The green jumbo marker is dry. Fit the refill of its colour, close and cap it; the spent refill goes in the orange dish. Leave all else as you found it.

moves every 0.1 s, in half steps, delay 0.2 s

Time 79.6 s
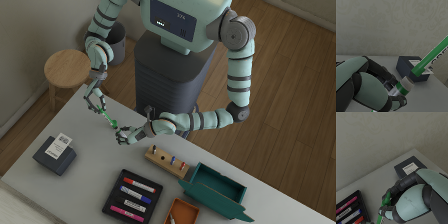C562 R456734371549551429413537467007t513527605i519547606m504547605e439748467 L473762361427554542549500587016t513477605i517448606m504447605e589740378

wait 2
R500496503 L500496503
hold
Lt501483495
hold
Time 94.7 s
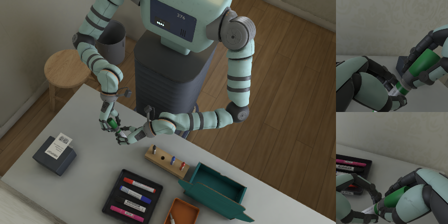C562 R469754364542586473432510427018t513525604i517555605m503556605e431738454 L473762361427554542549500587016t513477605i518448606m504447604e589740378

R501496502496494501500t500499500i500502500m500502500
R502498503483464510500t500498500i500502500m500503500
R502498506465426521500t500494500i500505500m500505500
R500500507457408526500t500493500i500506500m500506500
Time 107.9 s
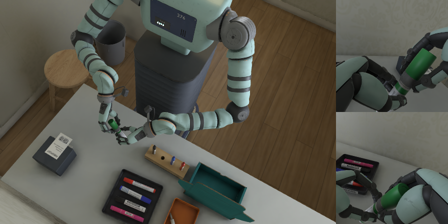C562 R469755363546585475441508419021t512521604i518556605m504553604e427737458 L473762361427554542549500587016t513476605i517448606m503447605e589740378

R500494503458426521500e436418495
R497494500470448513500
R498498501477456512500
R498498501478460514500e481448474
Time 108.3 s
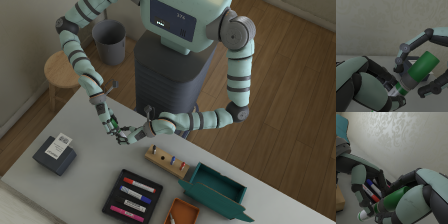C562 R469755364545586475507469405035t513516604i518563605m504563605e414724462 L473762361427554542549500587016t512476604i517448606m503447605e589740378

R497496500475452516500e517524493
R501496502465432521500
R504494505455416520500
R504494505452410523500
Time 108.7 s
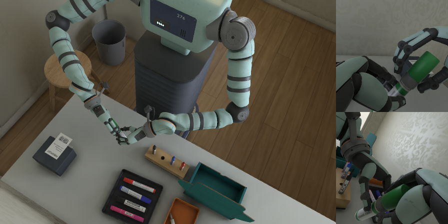C562 R468755363544586475536457417035t513515604i518563605m504563605e410716458 L473763361427554542549500587016t512476604i517448606m503447605e589740378

R504496502452410526500
R503498500450408527500
R503496500451408528500
R502496503453408530500
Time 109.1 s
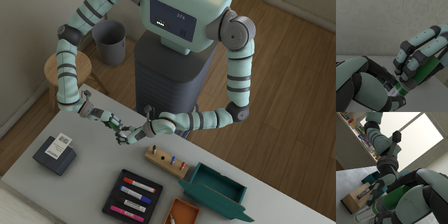C562 R469755364546585475584449482035t513515604i518563605m504563605e421724448 L473763361427554542549500587016t512476604i517448606m503447605e589740378

R501496504453408530500
R500496503451408528500e538448434
R500498503451408531500
R500498503451410531500 Lt503482495m500504498
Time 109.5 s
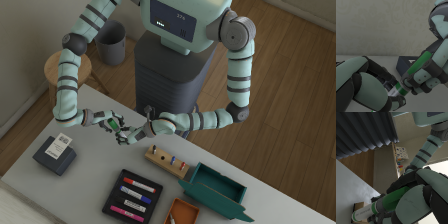C562 R469755364547585474582470549035t513515604i518563605m504563605e430715431 L473763361427554542549500587016t512476604i517448606m503447605e589740378

R500496503459424525500
R498496501479460515500
R500496503495488506500
hold
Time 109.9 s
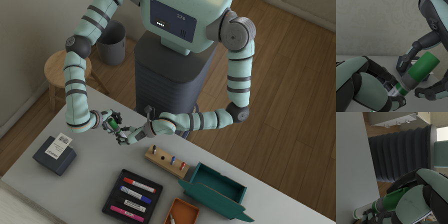C562 R469755364547585475527514595035t513515604i518563605m504563605e435709423 L473762361427554542549500587016t512476605i517448606m503447605e589740378

hold
R498498504498502501500t500505500i500496500m500496500
R499500506i500495500m500495500
Rt500505500i500495500
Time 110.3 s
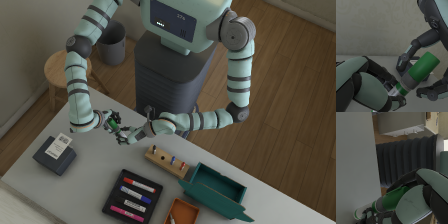C562 R469755364546585475521517596035t513515604i518563605m504563605e435708423 L473763361427554542549500587016t512476605i517448606m503447605e589740378

Rt500504500i500495500m500495500
Rt500504500i500495500m500495500
R500496503503506500500
R501496502516534491500t500503499i500498499m500500499
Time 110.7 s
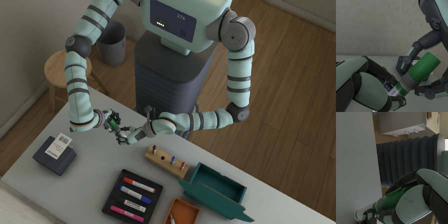C562 R468756364545585474521518596025t513520604i518558605m504558605e435709423 L473762361427554542549500587016t512476605i517448606m503447605e589740378

R502498503531562482500t501510497i499495498m500499499
R502496503538574477500t502516495i499491497m500497498
R501496502539576476500
R501496502539574476500t502515496i500490497m500495499
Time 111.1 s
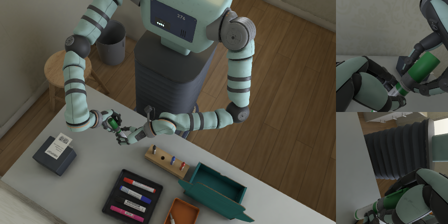C562 R469756364544586474545504589020t512522604i518555605m504555605e433710425 L473762361427554542549500587016t512477605i517448606m503447605e589740378

R501496502539574476500
R501496502538576477500i500489497e467532557
R501496502538576477500m500495498
R502496503537576475500
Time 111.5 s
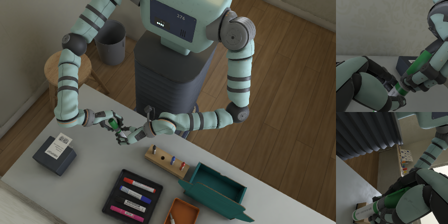C562 R469755364544586475584470546018t513524604i518554605m504555605e428717433 L473762361427554542549500587016t512477605i517448606m503447605e589740378

R501496502537576475500
R500496500538574477500
R501498502539574476500e470504557
R502498499539576476500
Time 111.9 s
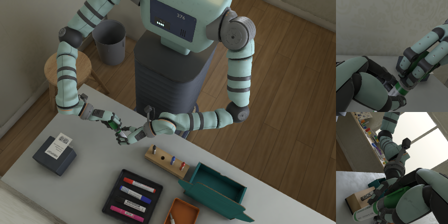C562 R469755364544586474585451482017t512524604i519554605m503554604e421724448 L473762361427554542549500587016t512476605i517448606m503447605e589740378

R502498499536576478500
R500498500530564480500
R501496502524550482500e474456499
R504496502524544485500e504514512
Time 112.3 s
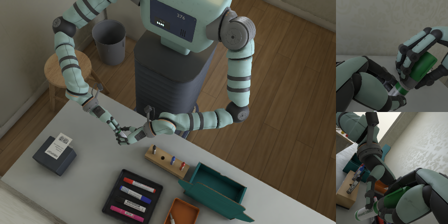C562 R469756364543587475550454427017t512524604i519554605m503554604e412720458 L473763361427554542549500587016t512476605i517448606m503447605e589740378

R506496501527552483500
R502496499533568481500
R497498500539578479500
R497498500541580477500t504515496i498490497
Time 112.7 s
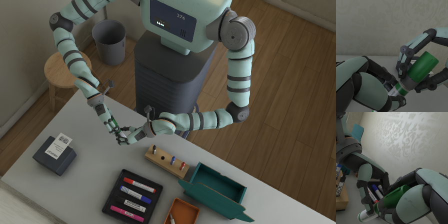C562 R469755364545586475513467407017t512524604i519554605m503554604e412721461 L473762361427554542549500587016t512476605i517448606m503447605e589740378

R497498500539578479500
R497498500539578479500
R498498501531558485500
R501498502514526495500
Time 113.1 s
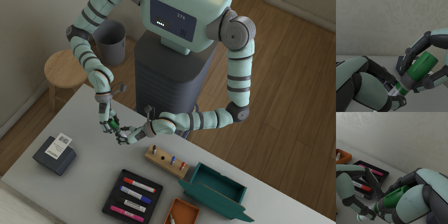C562 R469755364546585475461494408017t512524604i518554605m503554604e425736460 L473762361427554542549500587016t512476605i517448606m503447605e589740378

hold
hold
Rt501510498i500493498m500498500
R500498503498494501500t501505499i500497499m500499500
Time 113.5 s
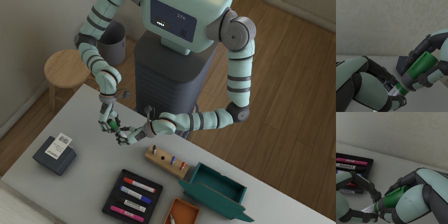C562 R469755363545586474433512426017t513524604i517554605m503554604e432739456 L473762361427554542549500587016t513476605i517448606m503447604e589740378

R501498502497490502500t500501500i499500500m500500499
Rt500499500i500501500m500501500
R501498502495492504500t500499500i500501500m500502500
R501498502478460511500t500498500i500502500m500503500
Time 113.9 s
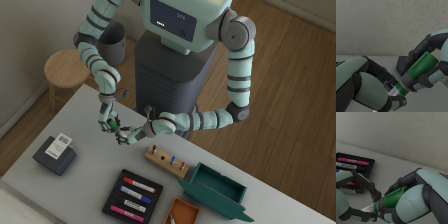C562 R469756363545586475436511424019t513523604i517555605m503554604e431739456 L473763361427554542549500587016t513476605i517448606m503447604e589740378

R501496502461426521500t500497500i500503500m500504500
R501496504455410526500t500493500i500507500m500506501
R501498504455410526500m500506501
R498496501461430519500t500496500 Lt502481494m500503499
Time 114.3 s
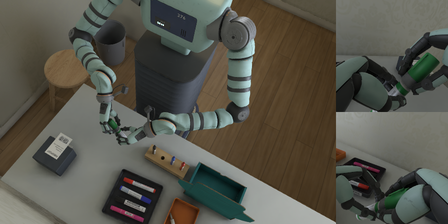C562 R469756363544586475461493408024t513520605i517557605m503557604e424735461 L473762361427554542549500587016t512476605i517448606m503447604e589740378

R500494500472450513500e452418478
R501496502477456512500
R498496501478460511500e476434471
R496496498476454515500
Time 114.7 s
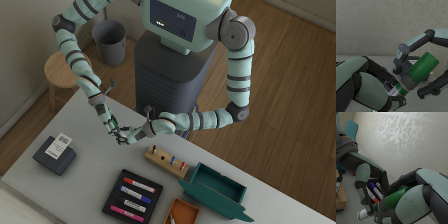C562 R469756364545586475517464408035t513515605i517563605m503563605e412720460 L473763361427554542549500587016t512476605i517448606m503447605e589740378

R500496500468438521500
R504494505460424520500
R504494505455414523500
R504496502452410526500
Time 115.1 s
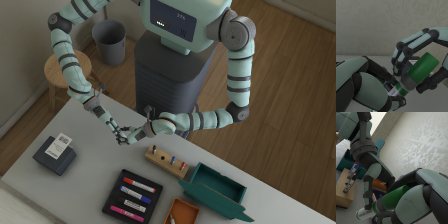C562 R469756363543587475553453430035t513515605i517563605m503563605e412718457 L473763361427554542549500587016t512476605i517448606m503447605e589740378

R503496500453408527500
R502496503453408530500
R502498503453408530500
R502498503453408530500
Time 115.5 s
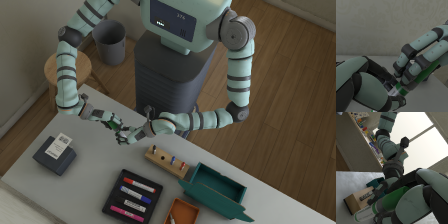C562 R469755364545585474588453497035t513515605i517563605m503563605e422722445 L473763361427554542549500587016t512476605i517448606m503447605e589740378

R500496503453408530500
R500496503454408532500e536452444
R500498503452410533500
R500498503457418529500
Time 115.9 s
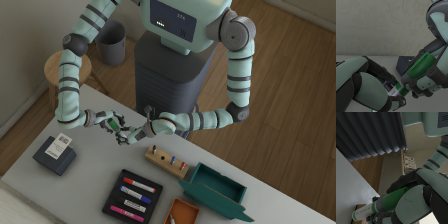C562 R469755364546585474570483569035t513515605i517563605m503563605e431714429 L473763361427554542549500587016t512476605i517448606m503447605e589740378

R500496503476450518500
hold
hold
Rt500502500i500499500m500499500
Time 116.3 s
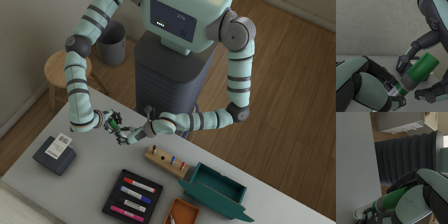C562 R469756364545586474522517596035t513515605i517563605m503563605e435708423 L473762361427554542549500587016t512476605i517448606m503447605e589740378

R498498504t500507500i500495500m500495500
R498498504498502501500
Ri500495500m500495500
Rt499505500i500495500m500495500
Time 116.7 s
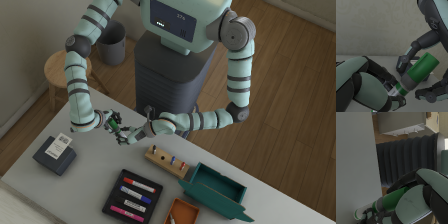C562 R469756364545586475522517596032t513517605i517562605m503562605e435708423 L473763361427554542549500587016t512476605i517448606m503447605e589740378

Rt500502500i500499500m501500500
R500498503503506498500t500507498i500497499m500499499
R501498502517532490500t501511497i500494498m500498499
R502496503531562482500t500506498i500497499m500499499
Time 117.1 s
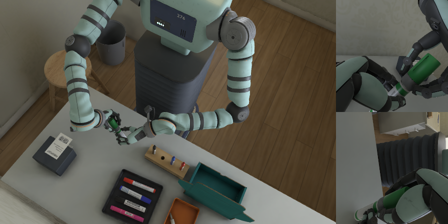C562 R469756364544586474522518596022t513522605i517556605m503556605e434708423 L473762361427554542549500587016t511476605i517448606m503447605e589740378

R502496503538576477500t501506499i500495499m500498500
R500496503539580476500t501508498i500494499m500498500
R501496502541580475500t502510497i500493498m500497499
R501496502541578475500t502512497i499492498m500497499
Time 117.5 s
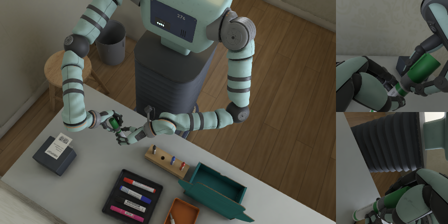C562 R469756364544586474559495581019t512524604i518556605m503556605e432711426 L473762361427554542549500587016t511476605i517448606m503446605e589740378

R501496502539578476500t502513496i499491497m500496498e467532559
R501496502538578477500t502515496i499490497
R501496502538580474500i499489497m501496499
R501498502538580474500t503516495m501495499
